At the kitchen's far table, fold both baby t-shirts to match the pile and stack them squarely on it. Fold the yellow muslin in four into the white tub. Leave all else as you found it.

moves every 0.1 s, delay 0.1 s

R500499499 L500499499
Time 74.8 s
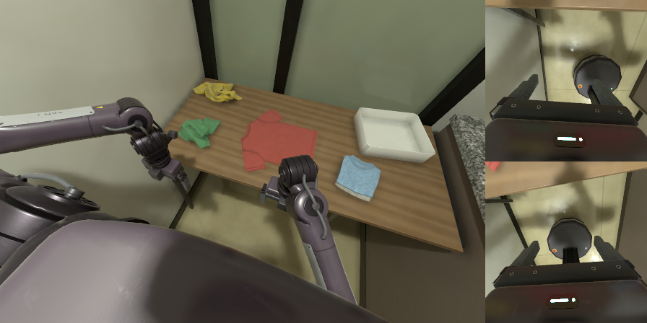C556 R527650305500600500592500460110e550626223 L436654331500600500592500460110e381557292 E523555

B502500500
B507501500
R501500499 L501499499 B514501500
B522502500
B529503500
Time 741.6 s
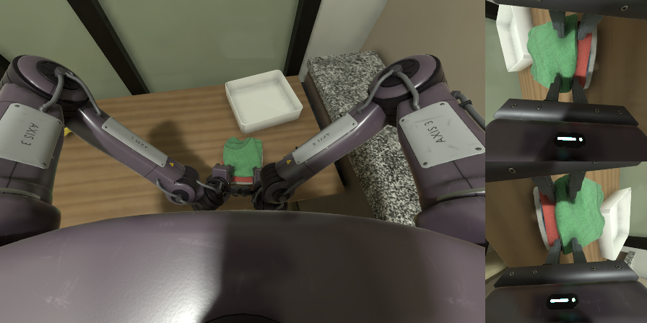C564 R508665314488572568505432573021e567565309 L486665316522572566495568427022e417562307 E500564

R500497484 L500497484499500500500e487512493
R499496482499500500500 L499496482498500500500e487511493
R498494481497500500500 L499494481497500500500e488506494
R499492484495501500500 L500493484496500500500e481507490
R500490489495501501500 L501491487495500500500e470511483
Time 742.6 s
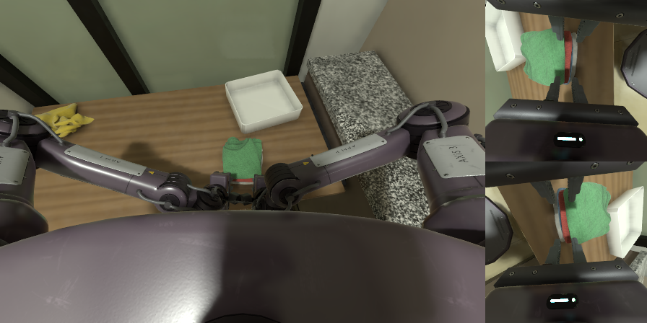C564 R507657303487582556506444583021e587582296 L487657304522582553494555417022e392579286 E500564

R501487498494500500500 L499487499494500501500e495532471
R501488498495500500500 L500488499495500501500e505530479
R500488498495500501500 L499488499495500501500e511526487
R499489498496500501500e494483513 L499489499495500501500e515519497
R500490498497500500500e490472522 L499491499496499501500
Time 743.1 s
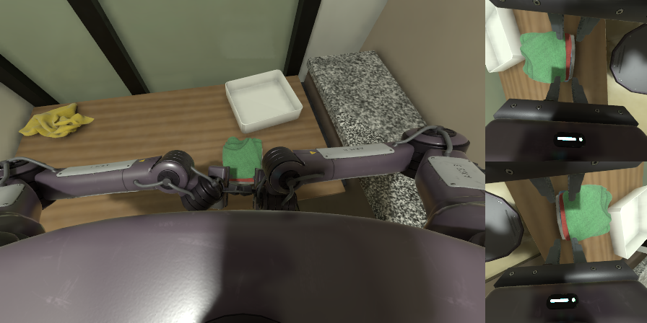C564 R507651302486587547506453588021e588586293 L486651303522587545493547412022e392592276 E500564

R501494499498500499500e493479515 L499494500
Re498492505
hold
hold
R501495501497498499503e506492502 L500497499499500500504
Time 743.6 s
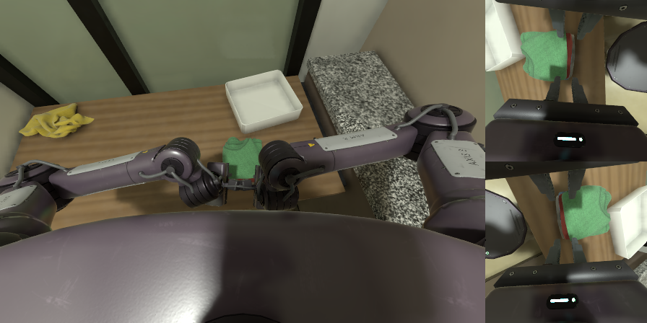C564 R507649302486588545506456590021e585578299 L486649303521589541494544410022e396595277 E500564

R501491504494495499500e511481503 L498494499497500501500e506494513
R501489506493494499500e512475503 L498492499496499501500e505482524
R502489507492493499500e510473504 L497493499496499501500e502471528
R502489507492493498500e508472504 L495493499496499501500e501471524
R502490507491492498500e506473503 L493492499495498501500e500474517
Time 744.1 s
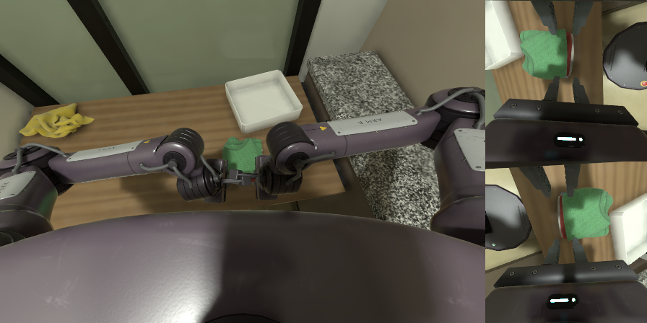C564 R508645304484593534497465594024e588568300 L485646303520591537494539408026e398588286 E500564

R501492507491491498500e505476502 L493491499495498501500e499477513
R501495508492491498500e503484501 L493491499495499501500e498479509
R501497510494489497500 L493491500495499501500e497480507
R501499512497487497500 L492490501494498501500e496481505
R501500514498486497500 L491490500494498502500e495482505
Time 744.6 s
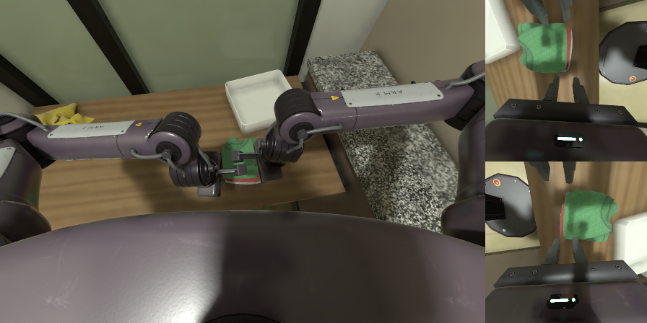C564 R509641310485598516477481595024e590557301 L480641303517595528497529404026e396573293 E500564

R501500514498486497500 L491490500494498502500e495484503
R500500514498485496500 L490490501495498501500e493481501
R500501515498484496500 L489490502495498501500e492479500
R500500515498484496500 L487490502495498502500e492478500
R501500515498485496500 L486490504496498503500e492477500
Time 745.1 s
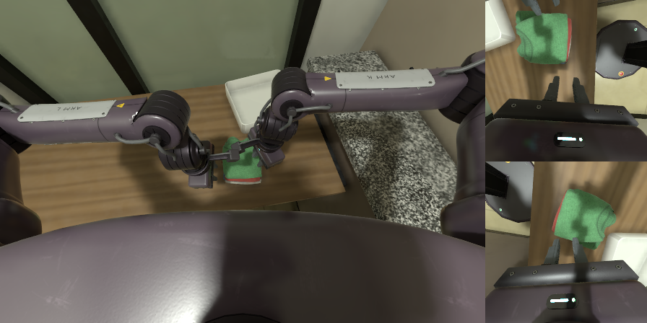C564 R509641318488599508452487587024e588555303 L475636304514597519500520402026e394565294 E500564

R501501515498484497500 L485490505496498502500e493476497
R500500515498484497500 L484490505496498502500e492478495
R500500513498484496500e483490507 L483490506496498502500e492479494
R500501513498484496500e481485508 L483490506496498502500e492480495
R500501513499484498500e485488506 L483491506496497502500e494482493
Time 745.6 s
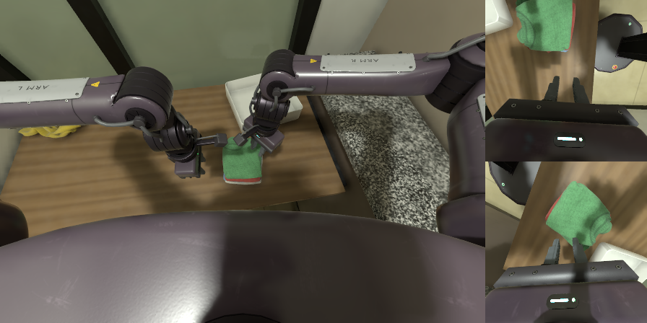C564 R509642327494600500425496566024e579549307 L466630308509599511503511401026e388550291 E500564

R500501513501484499500 L483492506496498503500e495483495
R500502512501485499500 L484492505497498503500e496482495
R500503511501485499500 L485493505498498502500e497483494
R500503511501485499500 L485493505498499502500e496485494
R500504510501486499500 L485494505498499502500e498487495
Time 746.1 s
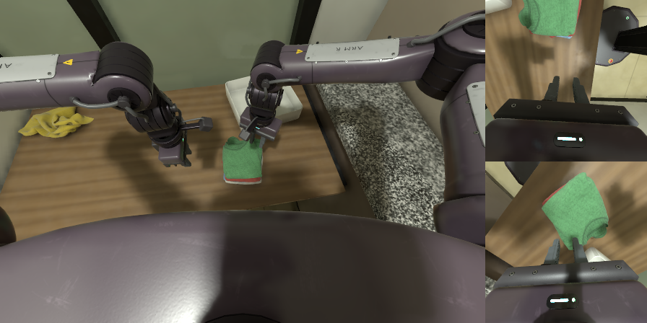C564 R509644335497600499409498540024e573546309 L456626311504600505507505400026e385541287 E500564

R500504509501487499500 L486494505e498487494
R500504508501487500500 L487494504499499501500e498488494
R500504508501487500500 L488495504498499501500e498489495
R501504507500488499500 L488496503e499492495
R500503506500489499500 L489496503499499501500e499493496
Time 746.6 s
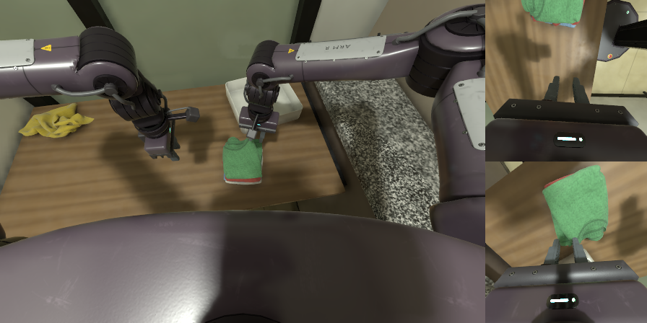C564 R508646340499600499401499516024e569546310 L449624315502600502508502400026e383534283 E500564

R500504506501489500500 L489496503499499502500e500494498
R500504506501490500500 L490496503e500494498
R501502505500492499500 L492497502499500501500e500494498
R501501502500495499500 L496498501
hold
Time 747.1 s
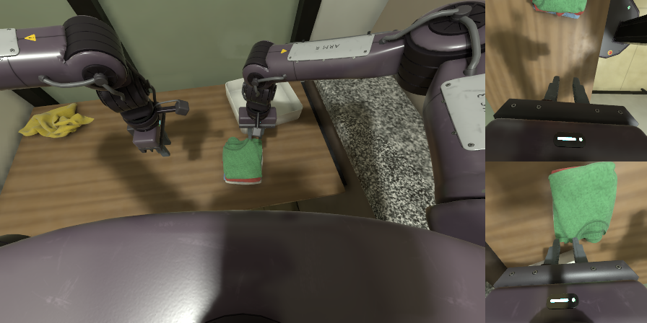C564 R508648343500600499400500499024e566546310 L443622316500600500509500400026e382532281 E500564

L501499499
hold
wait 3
R502500498
hold
hold
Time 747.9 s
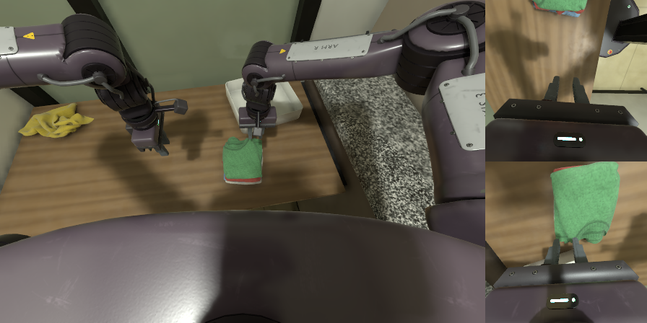C564 R508649343500600500400500497024e566546310 L443622317500600500509500400026e382531281 E500564

R501499499
hold
R499499499500502500500
R496500499500506499500
R494502500500509499500
R493503501500510498500
R492503500499511498500
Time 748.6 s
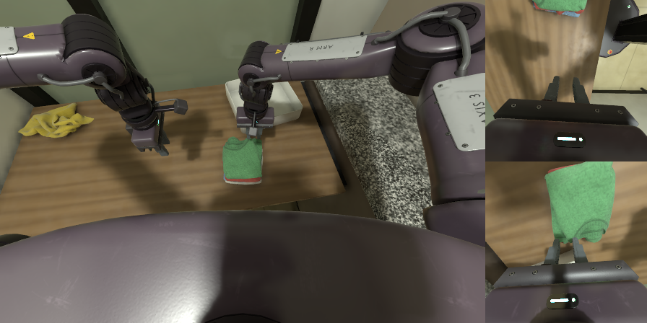C564 R506649344502600499400502507024e562547311 L443622317500600500509500400026e382531281 E500564

R492503500499512498500
R492503500499513497500
R493504500499514497500
R493505500500514497500
R494506500500514497500e481507499
